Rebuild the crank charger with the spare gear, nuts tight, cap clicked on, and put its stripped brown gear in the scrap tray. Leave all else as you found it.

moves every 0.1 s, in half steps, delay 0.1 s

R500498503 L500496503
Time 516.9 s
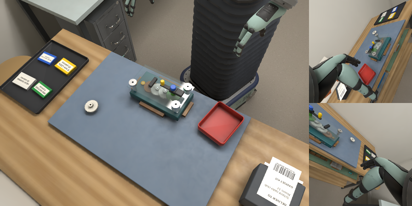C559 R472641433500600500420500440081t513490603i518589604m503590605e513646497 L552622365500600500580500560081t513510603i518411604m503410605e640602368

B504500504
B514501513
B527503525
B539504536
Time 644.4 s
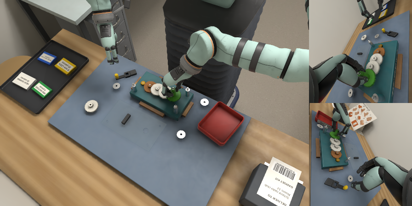C559 R450647382500600500503500400027t513520605i518559606m503559605e408584464 L498658351500600500592500539010t513473604i518450606m503451604e586603328

hold
R501498501
hold
hold
L501484501
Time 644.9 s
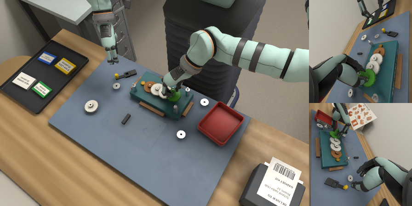C559 R450647382500600500503500400027t513520605i518559606m503559605e408584464 L498657351500600500592500539010t513473604i518450606m503451604e586603328

R504496498 L501468501
R515496492 L503460500
R533498482 L501460501e500468489
R555504467 L501460501
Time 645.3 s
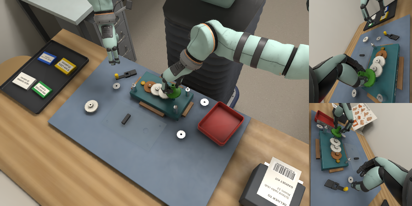C559 R455647379500600500503500400027t513520605i518559606m503559605e409586460 L498649351500600500592500539010t513473604i518450606m503451604e586598327

R573510454 L504458498
R583514449 L508464488
R587516448 L512472476
R589518446e546542404 L524488451
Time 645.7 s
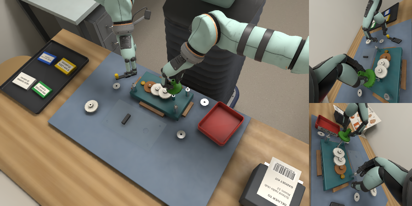C559 R471651369500600500503500400027t513520605i518559606m503559605e414596440 L499643348500600500592500539010t513473604i518450606m503451604e588592325

R586520446e552538409 L533506427
R578522452e554536425 L538524415
R567522461 L539534411
R546522474 L537542414
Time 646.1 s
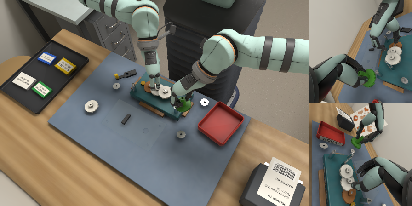C559 R488656357499600500503500400027t513520605i518559606m503559605e426604423 L507648330500600500592500539010t513473604i518450606m503451604e600590327

R526524486 L534550420
R510522495 L529556428
R501520501 L525560441
L517556464t502488497i499511496m501503498
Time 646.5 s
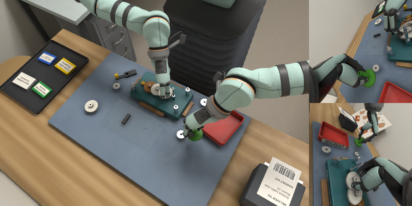C559 R492662355500600500503500400027t513520605i518559606m503559605e430608421 L514663312501600500592499539010t513473604i518450606m503451604e605593328

L508546483
R499498501 L504534496
L501522501
L499510504t502491498i500508498m500501500
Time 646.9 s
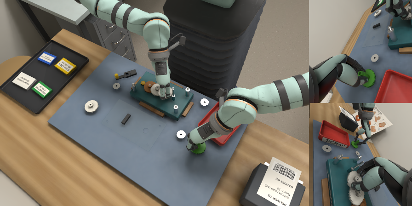C559 R492662355500600500503500400027t513520605i518559606m503559605e430609421 L515670310500600500592500539010t513473604i517451606m504451604e604598329

hold
hold
Li500508497
L500498503
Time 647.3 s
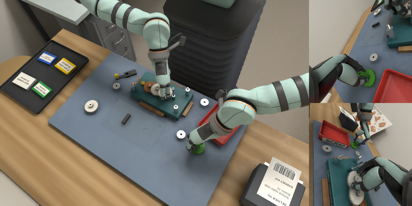C559 R492662355500600500503500400027t513520605i518559606m503559605e430609421 L515670311500600500592500539010t513474605i518451606m504451604e604598329

hold
R499496504
L499498504
hold
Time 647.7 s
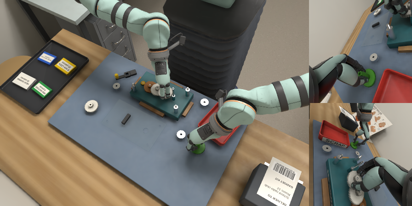C559 R492662355500600500503500400027t513520605i518559606m503559605e430609421 L515670311500600500592500539010t513474605i518451606m504451604e604598329

hold
hold
Rt500508500i500493500m500494500
Rm500489500
R499496501t500508500i500493500
